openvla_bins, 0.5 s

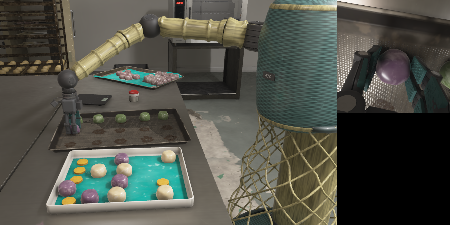R -444 70 1418, -1 93 36, -1 -36 93, 53. Base. Camera 614, 1 -93 -37

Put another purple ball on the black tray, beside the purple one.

128 124 126 128 128 128 147 128 128 128
